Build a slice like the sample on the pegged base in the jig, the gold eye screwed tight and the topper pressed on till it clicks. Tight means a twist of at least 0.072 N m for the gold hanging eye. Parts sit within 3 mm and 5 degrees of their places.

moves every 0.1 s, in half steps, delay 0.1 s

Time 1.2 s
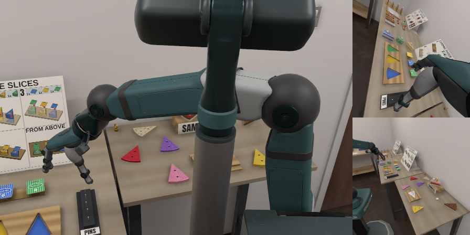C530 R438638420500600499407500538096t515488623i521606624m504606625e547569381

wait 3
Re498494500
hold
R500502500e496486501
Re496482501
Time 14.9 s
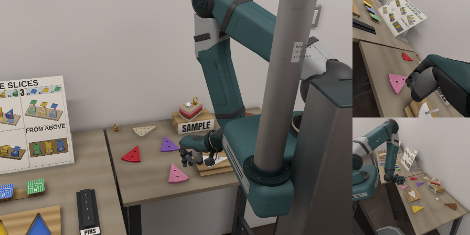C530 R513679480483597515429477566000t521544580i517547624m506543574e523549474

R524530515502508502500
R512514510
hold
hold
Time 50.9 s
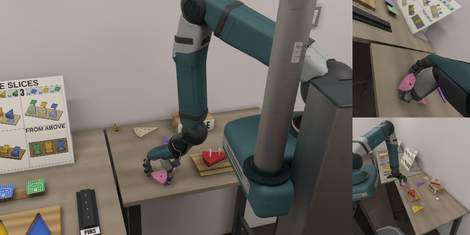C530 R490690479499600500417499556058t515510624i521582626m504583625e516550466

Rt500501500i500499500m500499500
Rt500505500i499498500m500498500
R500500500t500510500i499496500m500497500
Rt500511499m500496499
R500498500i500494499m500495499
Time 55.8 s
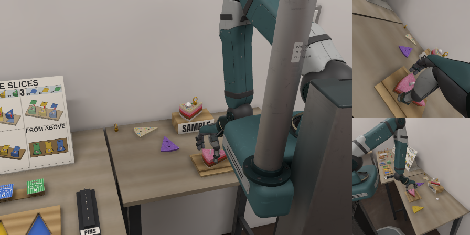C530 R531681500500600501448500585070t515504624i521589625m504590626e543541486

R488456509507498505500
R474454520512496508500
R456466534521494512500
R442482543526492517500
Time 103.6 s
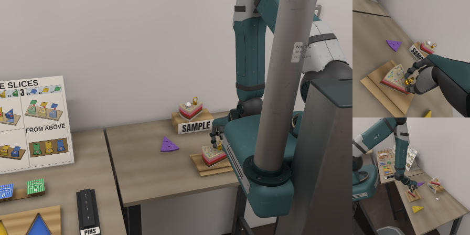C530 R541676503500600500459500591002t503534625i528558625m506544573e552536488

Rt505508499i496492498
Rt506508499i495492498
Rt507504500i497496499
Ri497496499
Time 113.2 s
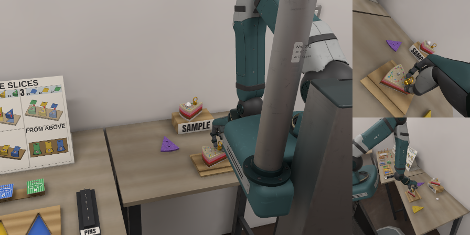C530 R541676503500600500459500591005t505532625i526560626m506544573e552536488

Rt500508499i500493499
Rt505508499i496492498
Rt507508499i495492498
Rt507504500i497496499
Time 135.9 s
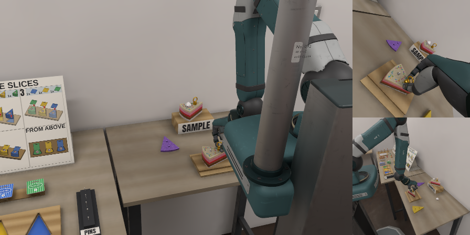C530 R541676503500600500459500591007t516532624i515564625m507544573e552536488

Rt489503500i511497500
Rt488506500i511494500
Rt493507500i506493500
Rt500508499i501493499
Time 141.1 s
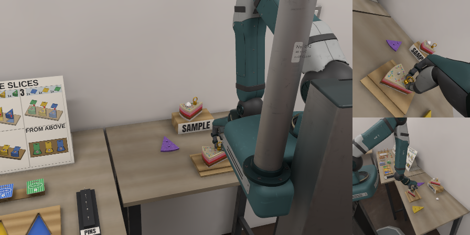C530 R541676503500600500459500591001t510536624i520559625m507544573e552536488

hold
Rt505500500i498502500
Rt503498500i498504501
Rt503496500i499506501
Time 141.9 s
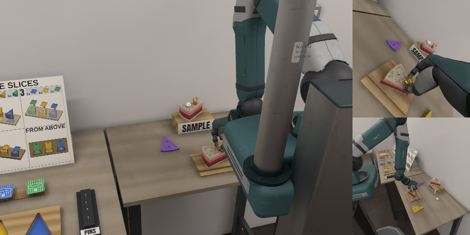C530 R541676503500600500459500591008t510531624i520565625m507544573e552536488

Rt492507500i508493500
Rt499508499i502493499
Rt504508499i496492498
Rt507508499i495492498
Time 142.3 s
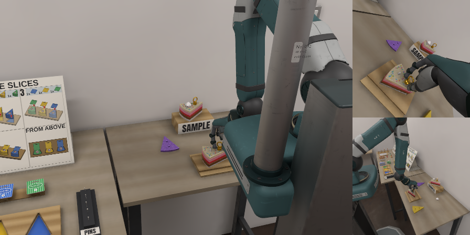C530 R541676503500600500459500591000t503538624i528557625m507544573e552536488

Rt507504500i496496499
hold
Rt507504499i497497499
Rt507504498i496497498
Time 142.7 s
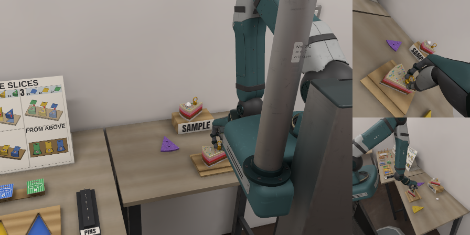C530 R541676503500600500459500591000t506538625i524557625m507544573e552536488

Rt508504498i496496498
Rt508505498i495496498
Rt509506498i496495498
Ri497495498
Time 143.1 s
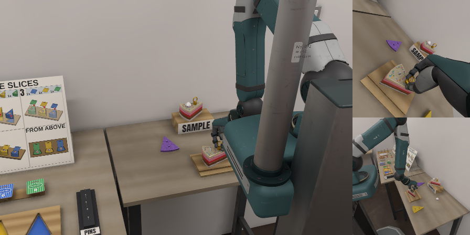C530 R541676503500600500459500591001t511536624i518560625m507544573e552536488

Rt507507498
Rt504499500i498502500
Rt503496500i498505500
Rt503496500i499505500
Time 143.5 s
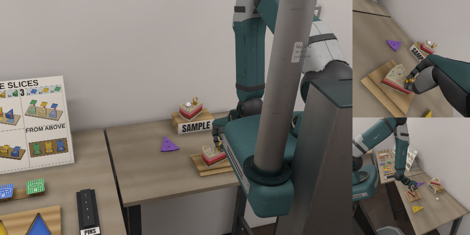C530 R541676503500600500459500591005t515533624i515562625m507544573e552536488

Rt497497500i503503500
Rt491501500i508500500
Rt487505500i511496500
Rt489506499i510494500
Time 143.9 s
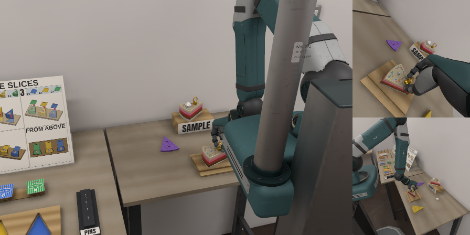C530 R541676503500600500459500591008t510531625i521564625m507544573e552536488

Rt496507499i505494499
Rt503508499i499493499
Rt507508499i496492498
Rt507505500i496494499
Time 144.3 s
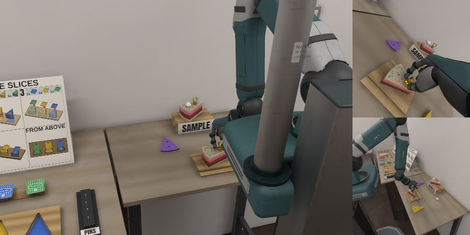C530 R541676503500600500459500591000t505540624i526556624m507544573e552536488

hold
Rt506503499i497497499
Rt507504499i496498499
Rt508504499i495498499
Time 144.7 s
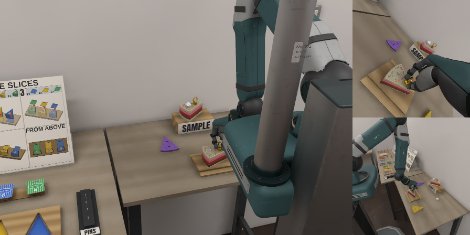C530 R541676503500600500459500591000t506539624i523556625m507544573e552536488

Rt509504498
Rt510504498i496497498
Rt510505498i496496498
Rt510506498
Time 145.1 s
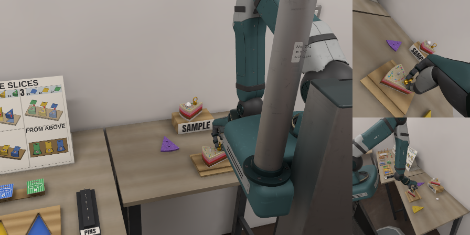C530 R541676503500600500459500591000t509536624i518559625m507544573e552536488

Rt507499500i498502500
Rt506497500i499505500
Rt504496500i499506500
Rt500497500i502505500
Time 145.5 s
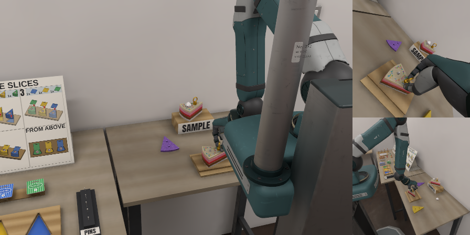C530 R541676503500600500459500591006t516532624i515563625m507544573e552536488

Rt493499500i506502500
Rt489503500i511498500
Rt488506500i511494500
Rt493507500i507493500
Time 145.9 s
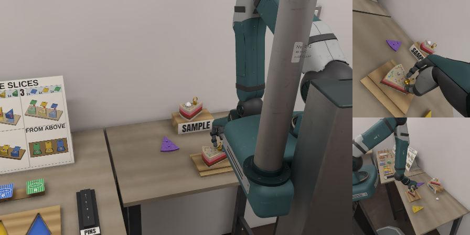C530 R541676503500600500459500591005t505533624i526563625m507544573e552536488

Rt499508500i500493500
Rt505508500i496492499
Rt507508499i495492498
Rt507504500i497496499
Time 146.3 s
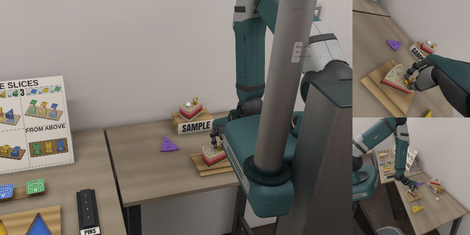C530 R541676503500600500459500591000t505540624i525555625m507544573e552536488

Ri497497499
Rt507503499
Rt508503498i496497498
Rt509503498i496497498
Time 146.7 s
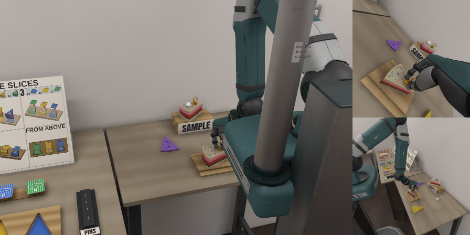C530 R541676503500600500459500591000t506538624i523556625m507544573e552536488

Rt510504498i495497498
Rt511505499i496497499
Ri497496499
hold
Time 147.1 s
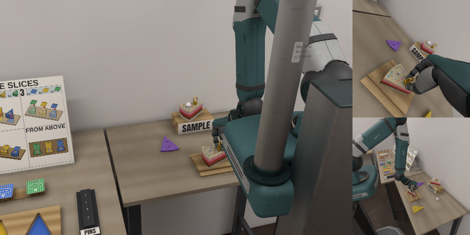C530 R541676503500600500459500591000t510536624i517559625m507544573e552536488

Rt506497500i498504500
Rt506494500i498507500
Rt505495500i499507500
Rt498498500i504504500
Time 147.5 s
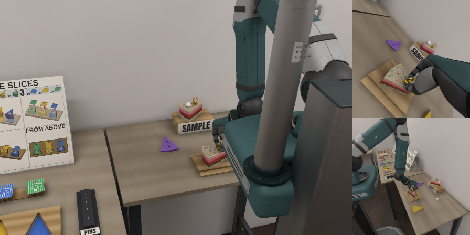C530 R541676503500600500459500591007t515532624i515564625m507544573e552536488

Rt491502500i510499500
Rt488505500i512495500
Rt491507500i509494500
Rt497507500i503493500
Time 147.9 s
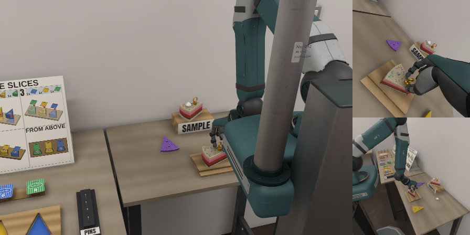C530 R541676503500600500459500591004t505534624i526562625m507544573e552536488

Rt503508500i497492499
Rt506508499i495492498
Rt507505500i496495499
Ri497497499
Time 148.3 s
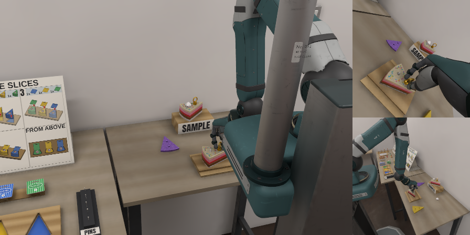C530 R541676503500600500459500591000t505540624i525556625m507544573e552536488

Rt507503499
Rt508504498i497497498
Rt509504498i496497498
Rt509504498i495497498
Rt510504498i495497498
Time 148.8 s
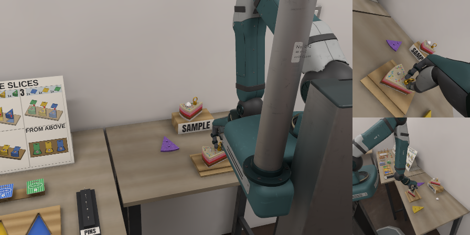C530 R541676503500600500459500591000t506538624i522557625m507544573e552536488

Rt510505499
Rt510506499i498496499
Rt507504499
Rt507499500i499501500
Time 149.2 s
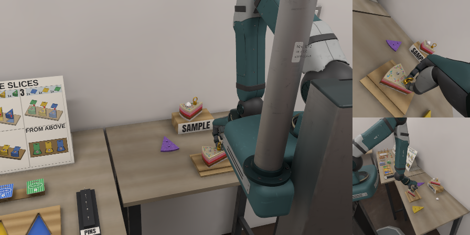C530 R541676503500600500459500591000t509537623i517558624m507544573e552536488

Rt507494500i499506500
Rt506494501i499507500
hold
hold
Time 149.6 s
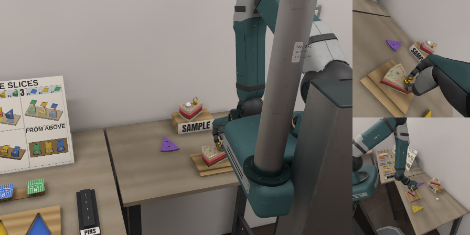C530 R541676503500600500459500591006t515532624i515563624m507544573e552536488

Rt500499500i501501500
Rt499499500
Rt500499500i500500501
Rt499498501i499499501m499500501
hold
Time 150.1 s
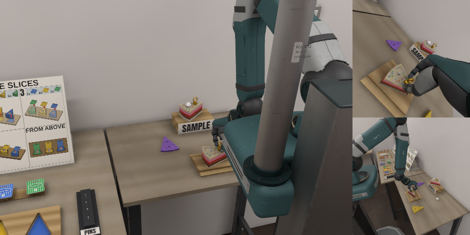C530 R541676503500600500459500591009t515530624i516565625m507544573e552536488

R500498500t500494500i500504500
R502490502498504502500i500505500
R502484502497510505500
R502486502496516511500
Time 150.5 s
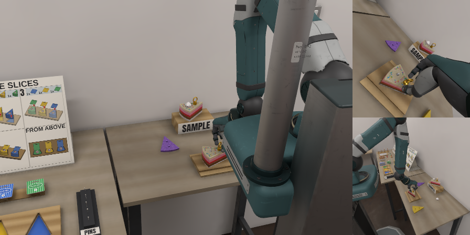C530 R541675503498600499462500593017t515525624i515569626m506544574e553534487

R502492502495522513500
R504498501495522513500
R504500499496518511500
R502500500498514509500
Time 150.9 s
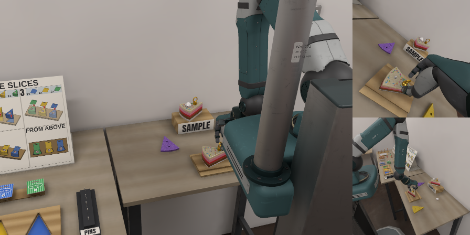C530 R542674503489599497476500597018t515524624i515570626m506544574e554534487

R500500500499508506500
hold
hold
R502500500500500500500t500504500i500494500
hold
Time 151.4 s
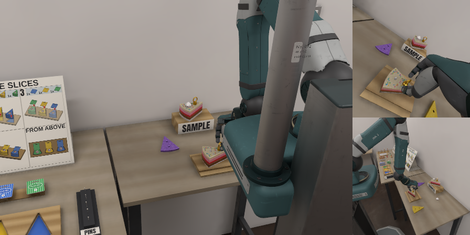C530 R541674503485599497480500598017t515524624i515569626m506544574e554535488

R500500500t500504501i500494500
Rt500504500i500494499
Rt500504500i500494500
Rt500505500i500495500
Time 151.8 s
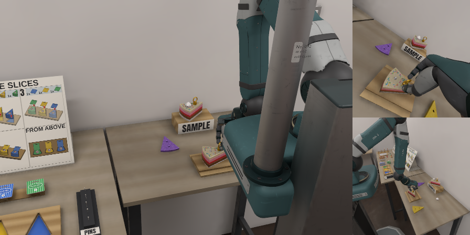C530 R542674503485599497481500598009t515529625i516562625m506544574e554535488

Rt500504500i501495500
Rt500504500i501494500
Rt500505500i501494500
Rt500502499i500498499
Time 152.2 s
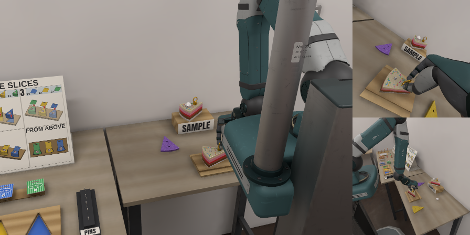C530 R542674503485599497481500598002t515533625i516556626m506544574e554535488

Rt501506498i501494497m500499499
Rt501511496i501490495m500500497
Rt502512496i502489495
Rt502511496m500500497
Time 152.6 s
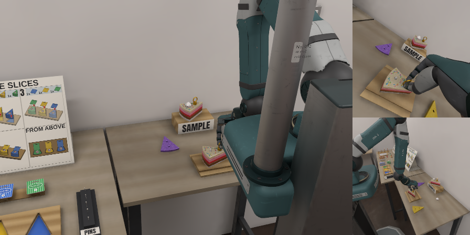C530 R542674503485599497480500598000t515536624i517553624m506544573e554535488

Rm500500497
Rm500500497
Rm500500497
Ri501493498m500500497
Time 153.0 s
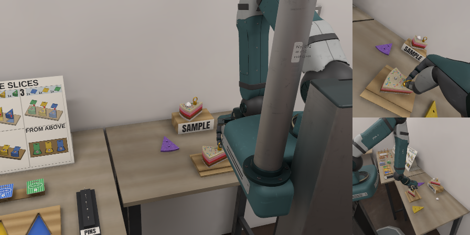C530 R541674503485599497480500598000t514540622i517550623m506544568e554535488

hold
Rm501500497
hold
Rt503508498i501493497m500500497
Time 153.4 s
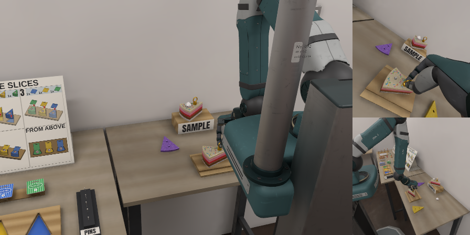C530 R541674503485599497480500598000t514540622i518550624m506544566e554535488

hold
R502500500500502500500
R502500500499506504500
R502500500499510506500
R504500499500512508500
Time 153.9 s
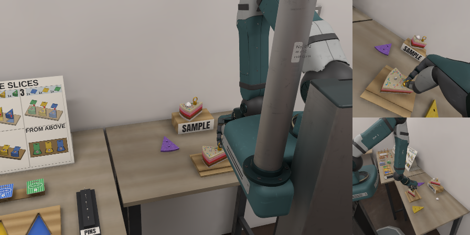C530 R542674503482598497484500599000t513540623i518549624m506544563e554535488

R504502499498514511500
R504502501498516511500
R504500501501516512500
R502500500501514512500
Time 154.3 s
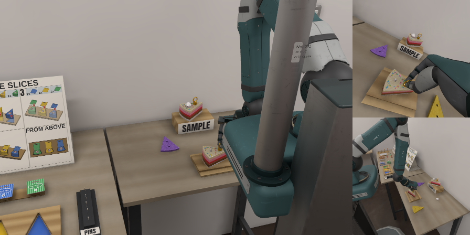C530 R542674503474597499495500600000t513540623i518549624m506544563e555537490

R502500500501514512500
R504500499501514512500
R504500499501514512500
R504502499501514512500
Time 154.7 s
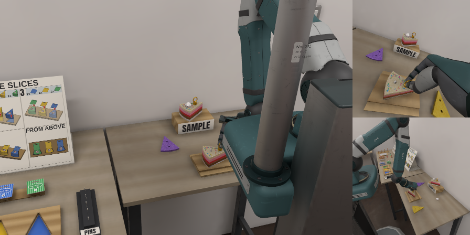C530 R542674503465594502506500600000t512541622i518549624m506544563e555540491

R504502499501514512500
R504500499501512512500
R504500499503512512500
R504502499503512514500
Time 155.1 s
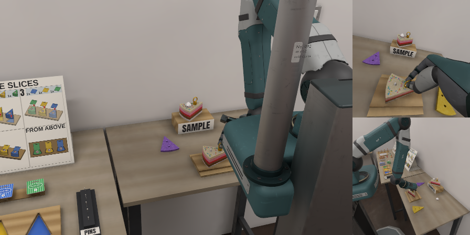C530 R542674503458590507515500599000t512541622i518549624m506544563e555543493

R504502499503514514500
R502502500503512514500
R502502498503512514500
R504502499503512514500
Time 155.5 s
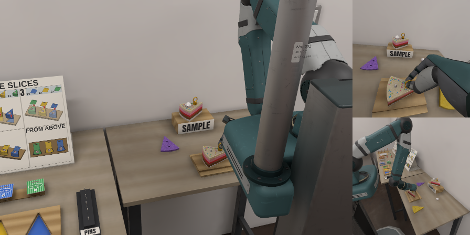C530 R542674503449585512524500597000t511541622i518549623m506544563e554548495

R504502499505512513500
R502502500505512515500
R502504500505512515500
R502504500505510515500
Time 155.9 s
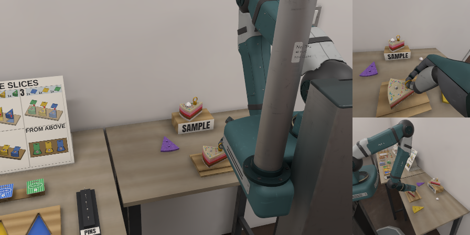C530 R543674502442579519532500595000t510540622i518549623m506544563e554553498

R502504500507510515500
R500504500507510515500
R500506502507510515500
R500506502508510517500
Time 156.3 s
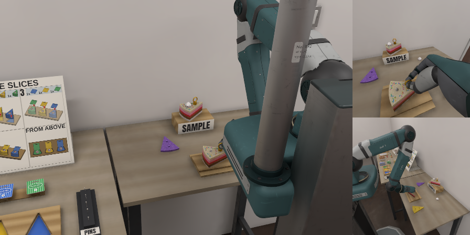C530 R543674502436572527539500592000t510540622i518550624m506544563e553560500

R500506500508508517500
R500506502509508514500
R500506502509508514500
R502508500510508516500
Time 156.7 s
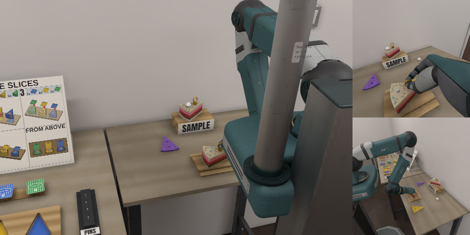C530 R543674502430562534544500590000t511540622i518550624m506544563e553568501

R502508500510506516500
R500506502507506513500
R500506502504504509500
hold
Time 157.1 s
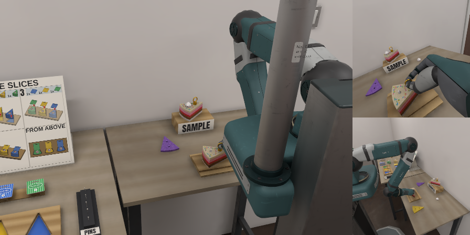C530 R543674502426554539547501588000t511541622i518551624m506544563e553574502

hold
R500500500500500500500
Rt504507498i501490496m500501499
hold
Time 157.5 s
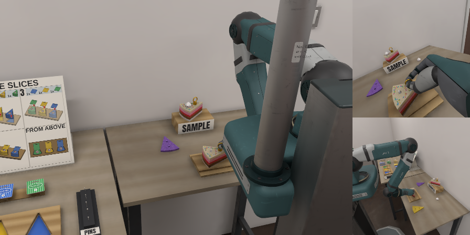C530 R543674502425554539547501588000t511541622i518551624m506544563e552575502

hold
R500500500
hold
hold
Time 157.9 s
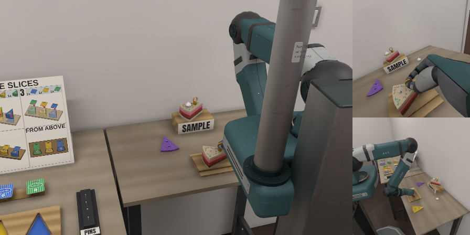C530 R542674502425553539547501588000t510541622i517551624m506545562e552575502

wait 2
R500502502t503503499i501495498
R503504503t500499500i500501500
R503504503502502500500t500497500i500502500
Rt500495500i499504500
Rt501486501i498514500m500499503
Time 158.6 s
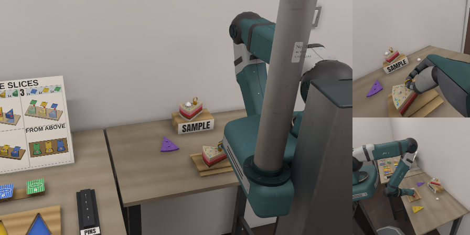C530 R543674502425553540547500588000t511540622i517553624m506545562e553576502

Rt503477502i498523500m500499504
Rt504482502i499518501m500499508
Rt503491501i499509501
Rt502499501m500500506
